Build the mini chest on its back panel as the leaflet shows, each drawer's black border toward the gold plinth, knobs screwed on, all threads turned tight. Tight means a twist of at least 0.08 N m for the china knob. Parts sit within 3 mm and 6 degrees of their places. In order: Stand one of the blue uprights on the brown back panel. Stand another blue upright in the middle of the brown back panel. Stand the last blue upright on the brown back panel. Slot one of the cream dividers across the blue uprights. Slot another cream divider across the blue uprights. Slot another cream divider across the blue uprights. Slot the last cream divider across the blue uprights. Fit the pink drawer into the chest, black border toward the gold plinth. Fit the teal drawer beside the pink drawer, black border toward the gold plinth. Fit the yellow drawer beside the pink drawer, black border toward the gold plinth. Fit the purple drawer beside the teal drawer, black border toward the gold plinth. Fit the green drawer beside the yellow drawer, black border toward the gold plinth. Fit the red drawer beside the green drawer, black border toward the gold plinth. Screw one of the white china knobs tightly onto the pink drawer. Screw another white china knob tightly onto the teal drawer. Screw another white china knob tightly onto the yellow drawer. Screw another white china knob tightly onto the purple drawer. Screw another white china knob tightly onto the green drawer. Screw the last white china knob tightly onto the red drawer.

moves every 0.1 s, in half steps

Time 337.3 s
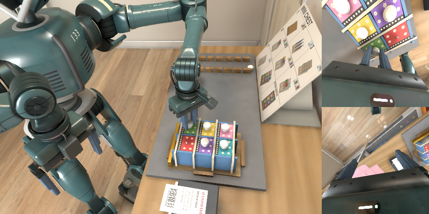C544 R442618327499600500560500580110e376575293 L508656389500600500409500458023e520590462

L500500502500618500500
L500502500500618500500
L500502500500618500500e500498498
L500502500500618498500
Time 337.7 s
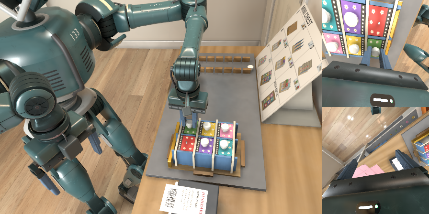C544 R442618327499600500560500580110e376575293 L508656389500600500410500544023e520590462

L500502500500618498500
L502502500500620500500
L502502500500618500500
L500502500500618500500e498496500
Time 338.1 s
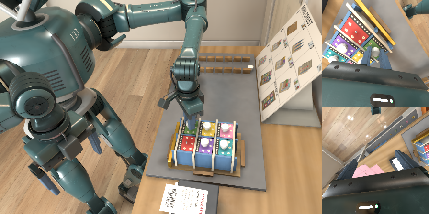C544 R442618327499600500560500580110e376575293 L508656389500600500478500597023e520590462

L500502500500618500500
L500500500500618500500
L500502500500618500500e502498502
L500502500500618500500
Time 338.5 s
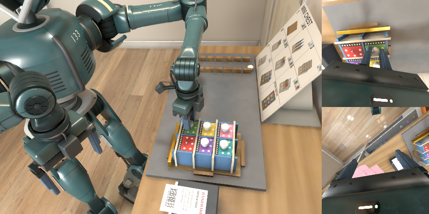C544 R442618327499600500560500580110e376575293 L508656389500600500562500579023e520590462

L500502500500618500500
L500502500500618500500
L500502500500610500510
L500502500500568500508
